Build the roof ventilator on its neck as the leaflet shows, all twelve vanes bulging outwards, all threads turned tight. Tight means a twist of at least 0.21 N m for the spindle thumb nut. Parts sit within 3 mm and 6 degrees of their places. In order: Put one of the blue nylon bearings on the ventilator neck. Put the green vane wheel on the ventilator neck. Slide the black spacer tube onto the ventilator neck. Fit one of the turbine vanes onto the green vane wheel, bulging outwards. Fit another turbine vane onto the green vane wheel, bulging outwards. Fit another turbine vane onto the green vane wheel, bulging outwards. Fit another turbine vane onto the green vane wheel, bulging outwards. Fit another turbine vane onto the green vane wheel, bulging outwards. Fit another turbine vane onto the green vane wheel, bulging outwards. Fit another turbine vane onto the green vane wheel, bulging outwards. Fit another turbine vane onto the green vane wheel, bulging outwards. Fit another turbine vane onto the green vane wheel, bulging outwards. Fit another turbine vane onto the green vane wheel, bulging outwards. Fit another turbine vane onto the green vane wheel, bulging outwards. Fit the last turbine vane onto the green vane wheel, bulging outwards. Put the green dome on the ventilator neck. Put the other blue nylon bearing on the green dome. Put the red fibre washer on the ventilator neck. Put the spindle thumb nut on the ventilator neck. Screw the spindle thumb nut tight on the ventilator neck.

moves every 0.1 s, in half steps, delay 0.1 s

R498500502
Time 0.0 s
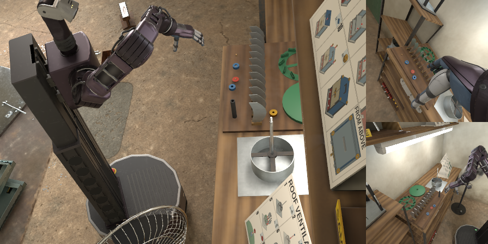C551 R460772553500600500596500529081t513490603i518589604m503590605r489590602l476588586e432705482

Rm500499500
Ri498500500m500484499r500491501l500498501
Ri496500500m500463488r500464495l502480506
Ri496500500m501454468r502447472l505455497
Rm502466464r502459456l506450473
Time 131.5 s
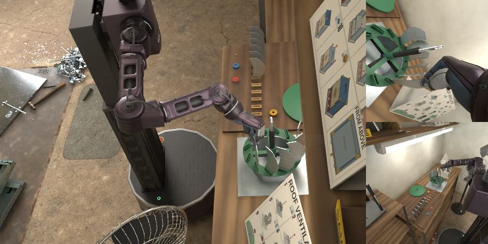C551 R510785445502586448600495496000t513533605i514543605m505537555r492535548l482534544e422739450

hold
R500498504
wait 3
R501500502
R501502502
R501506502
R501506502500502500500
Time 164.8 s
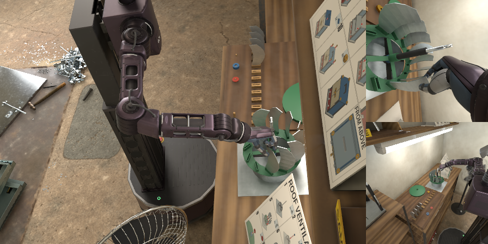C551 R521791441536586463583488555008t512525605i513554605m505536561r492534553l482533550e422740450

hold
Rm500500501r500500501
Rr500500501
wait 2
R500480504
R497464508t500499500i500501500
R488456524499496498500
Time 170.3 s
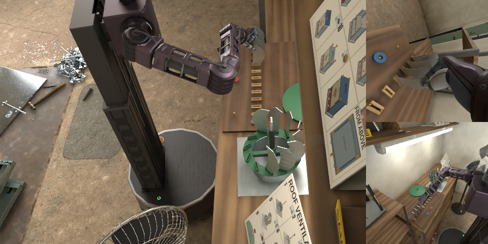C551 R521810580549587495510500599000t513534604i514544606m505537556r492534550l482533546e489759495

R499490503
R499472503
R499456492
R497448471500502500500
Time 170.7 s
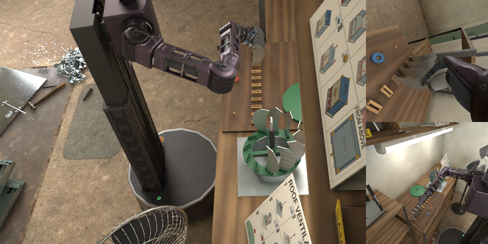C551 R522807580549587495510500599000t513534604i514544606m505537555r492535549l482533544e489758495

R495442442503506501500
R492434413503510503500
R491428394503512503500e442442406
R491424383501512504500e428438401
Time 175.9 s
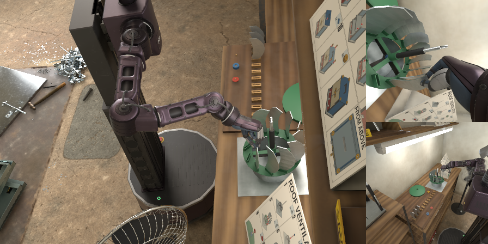C551 R510789445513585449599490508000t513534604i514544605m505538554r491536548l482534544e418741450

R499510503
R499508503
hold
hold
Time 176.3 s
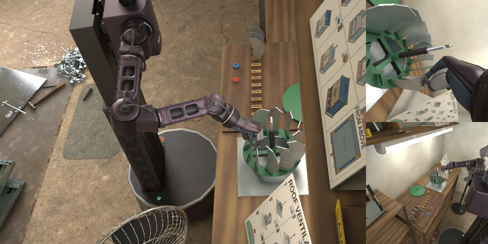C551 R510791445513585449599490508000t513534604i514544605m505538554r491536548l482534544e418741450

R501500502
hold
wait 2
R505498502498496501500
R511498502498494501500
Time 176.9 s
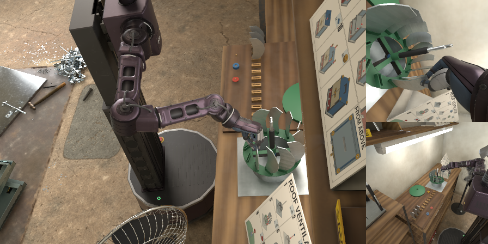C551 R510791445513585449599490508000t513534604i514544605m505538554r491536548l482534544e418741450

R516498498500486500500
R518500495500480500500
R516500492500472500500
R518500491500466500500
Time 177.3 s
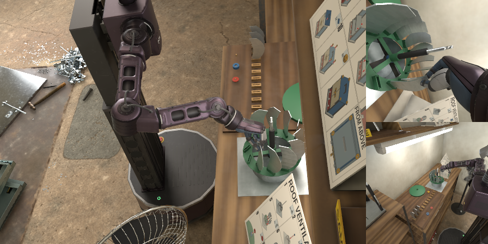C551 R513791444518585450598490518000t513534604i514544605m505538554r491536548l482534544e419741450

R520500490500462500500
R520500490500462500500
R521500492500464500500
R519498495499466498500
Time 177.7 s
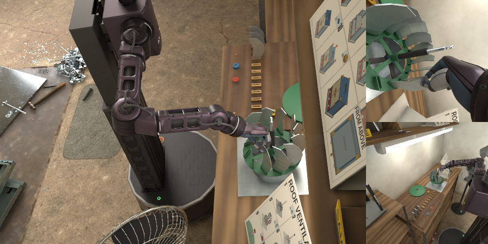C551 R517791442529585456591490541000t513534604i514544605m505538554r491536548l482534544e419740450

R516498498499472498500
R513498499500480500500
R506500500500488500500
Rt502506498i501494498
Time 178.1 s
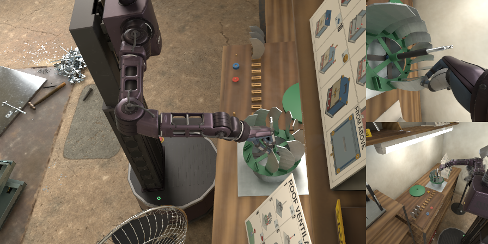C551 R520791441536585462583490555000t513534604i514544605m505538554r491536548l482534544e422741450

R499500503t500502500i500498500
Rt500499500i500501500
Rt500497500i500503500
Rt500495499i499505499
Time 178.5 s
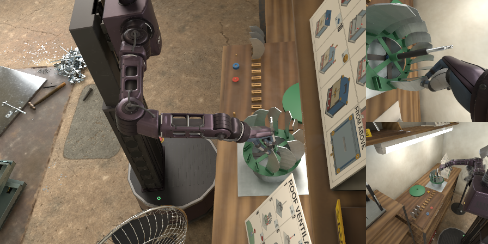C551 R520791441537585462582490556000t512532604i514544606m505538554r491536548l482534544e422741450

Rt500492500i498513500m500499504r500500501l500500501
Rt500494500i499509499m500500505r501497503
Rt500497501i499505500r500498504l500499504
Rm500501503
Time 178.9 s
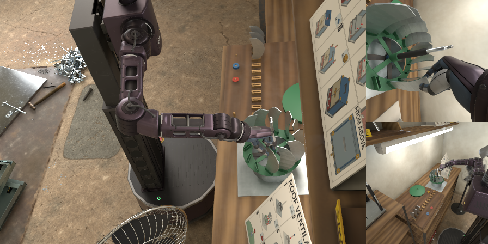C551 R520791441537585462582490556008t512525604i513554605m505537558r492534550l482534545e422741450

Ri500499500m500500502r500500502
Rr500500502l500500501
Rm500500501l500500501
Rm500500501r500500502l501500501
Rm500500501l501500501
hold
Rm500500501r500500501l500500501
hold
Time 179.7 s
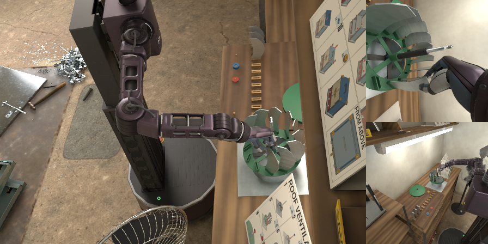C551 R520791441537585462582490556008t512525605i513554605m505537562r492534555l482533550e422741450

Rm500499501
R499490503
R500472504
R495460515500494500500t500499500i500501500
R487460533501486502500
R476464561503476503500
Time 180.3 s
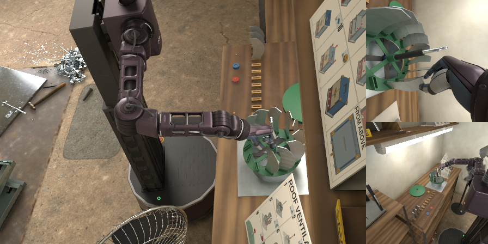C551 R520787441537585462582490557008t512525605i513554605m505536562r492534556l482533550e421740450

R468464590503466503500
R469468615503462503500
R478474631503464501500
R490484641503472501500
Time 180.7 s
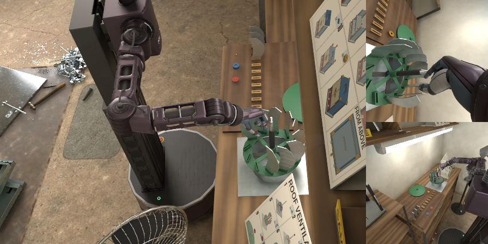C551 R515780456542586471569490571009t512524605i513554605m505536562r492534556l482533550e416739450

R499492646503478501500
R505496646503482501500
R508500643503484501500
R510500631503488501500
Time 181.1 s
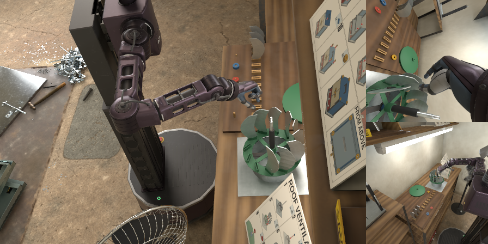C551 R514778483546587479557490581009t512524605i513554605m505536562r492534556l482533550e421739450

R509500612503490501500
R507500602502492499500
R507504600500492500500
R508506610500490500500e587506520
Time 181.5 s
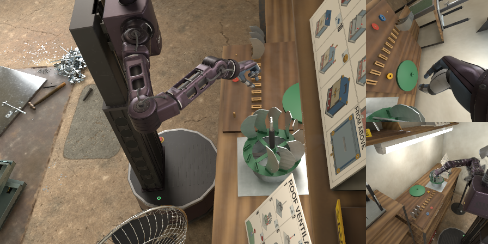C551 R516778506546587483551489585009t512524605i513554605m505536562r492534556l482533550e434742451

R512508624500488500500e605506534
R513510634500488500500e617508547
R511516639498486501500
R512518641498484501500
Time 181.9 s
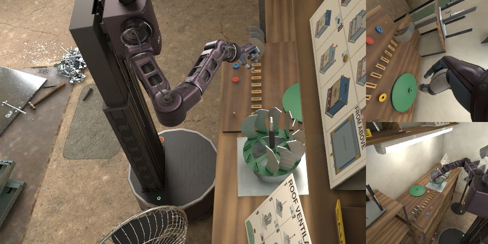C551 R518780528547587486545489589009t512524605i513554605m505536562r492534556l482533550e453744457

R510526642496482500500
R510532638496480500500
R508542636494478500500e592526600
R506550633492474501500
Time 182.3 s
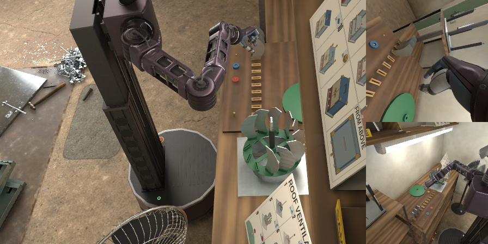C551 R520785555548587489535492593009t512524605i513554605m505536562r492534556l482533550e476749473

R505556629492472501500
R505556618492474501500
R503554602494476500500
R503546574494482500500
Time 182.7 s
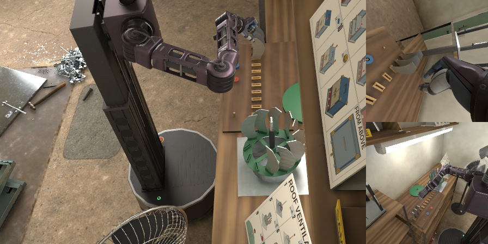C551 R522795580549587493519497598009t512524605i513554605m505536562r492534556l482533550e490754494

R499536541497490499500
R498524518499496498500
R498514505
hold
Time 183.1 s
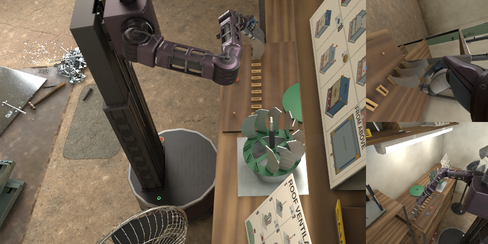C551 R522803590549587495511500599009t512524605i513554605m505536562r492534556l482533550e493759503

hold
R499500503
hold
hold
R498512501
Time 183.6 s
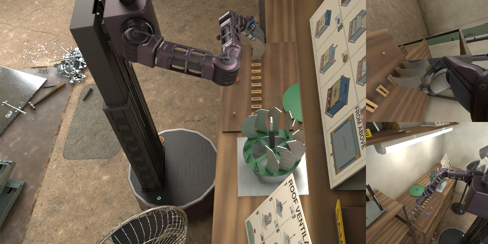C551 R522803590550587495510500599009t512524605i513554605m505536562r492534556l482533550e492759503

R498524501t500507500i500495500
R500534500
R500530500t500507500i501494500
R498520501t500507499i501494500
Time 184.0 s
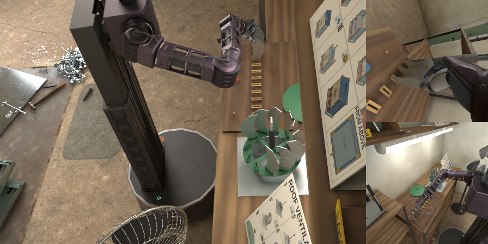C551 R523808590550587495510500599001t512530605i513550606m505536562r492534556l482533550e492762503

Rt500506500i501494500
Ri501494499
Rt501505498i501495498m500500499r500500499l500500499
Rt501508496i501492496m500500497r500500497l500500498
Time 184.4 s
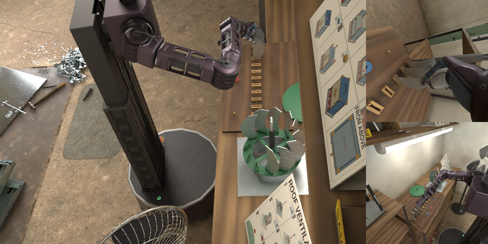C551 R522810590550587495510500599000t512534606i514545606m505536562r492534556l482533550e491763503

Ri501493497l501500498
Rt501509497i501491497m500500497r500500497l501500498
Rm500500497l501500498
Rr500500498l500500498
Rm500500497r500500498l500500498
hold
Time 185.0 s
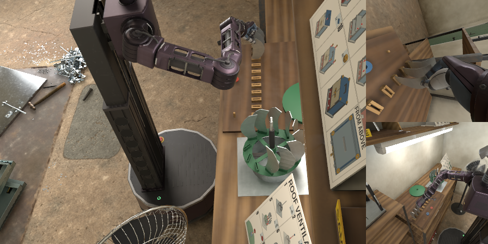C551 R522810590550587495510500599000t512535605i514545606m505536557r492533551l482533546e491763503

hold
R499480503m500501498r500501499l500501499
R499462498e507470495
R499448481500504500500e505456479
R499444458500508500500e496458461
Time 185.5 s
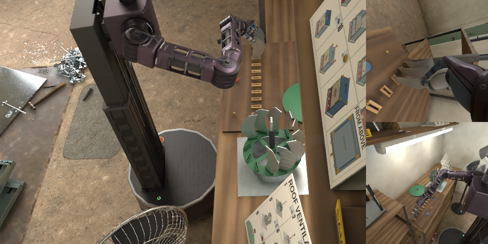C551 R523806590550587495510500599000t512535605i514545606m505537554r492534549l482534545e492761503

R499434430501514502500r500501499l500501499
R501424408501520502500
R501420392501522502500
R498420385500524500500
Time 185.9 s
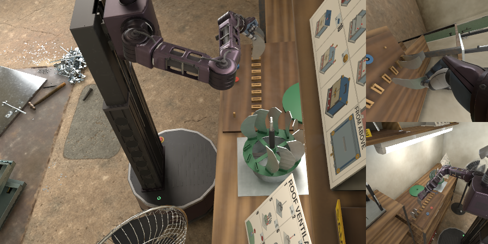C551 R523794577549587491519499598000t512535605i514545606m505538554r492535549l482535544e489753492

R495424382500526500500
R492428379500530500500
R488436376500532500500
R487440372500534500500
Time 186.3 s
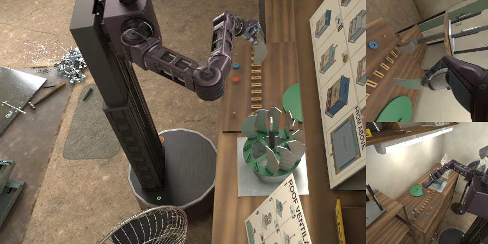C551 R522780555547587484535498594000t512535605i514545606m505538554r492535548l482535544e478744475

R484444369500536500500
R483448372499536498500e399470432
R482450370501536497500
R481456374501536497500
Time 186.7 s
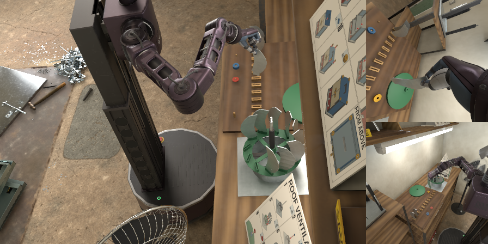C551 R520769529542587475555498583000t512535605i514545606m505538554r492535548l482535544e461739461

R482462387499534498500
R484466399499530498500
R485470407499528498500
R486472403499530498500
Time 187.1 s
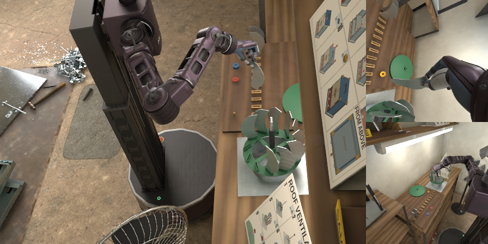C551 R516762506537587467572496569000t512535605i514545606m505538554r492535548l482535544e444737453

R483474391499534498500
R480476377499538498500
R479482367499540498500
R480490366499542496500
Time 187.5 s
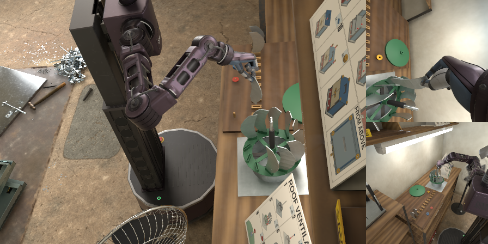C551 R513757485530586460585494552000t512535605i514545606m505538554r492535548l482535544e430738450

R483510367499544496500
R484530371499544496500
R488562387499540496500
R491588405499536496500
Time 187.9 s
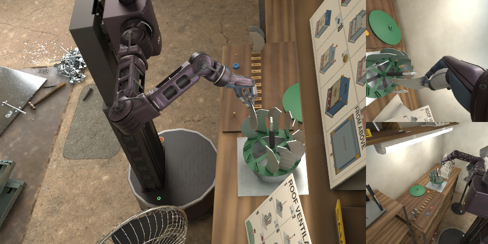C551 R509758458520586453596493526000t512535605i514545606m505538554r492535548l482535544e418739450

R495604425499532496500
R497600443499528496500
R504582473499520496500
R509560501499514498500
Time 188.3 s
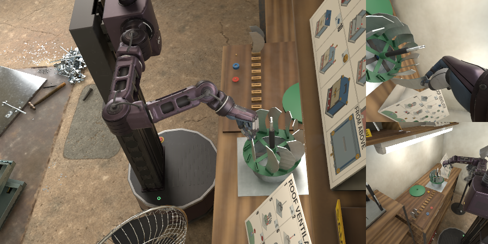C551 R507776442511585449599490504000t512535605i514545606m505538554r492535548l482535544e414740450

R512534525
R511518534
R509506529
R505502518
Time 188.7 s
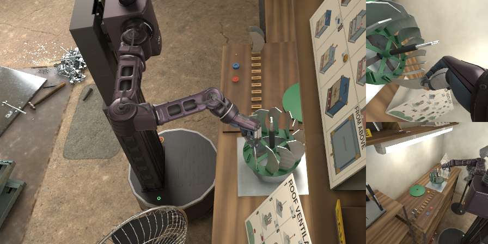C551 R509784443508585448599489498000t512535605i514545606m505538554r492535548l482535544e417740450

hold
hold
hold
hold
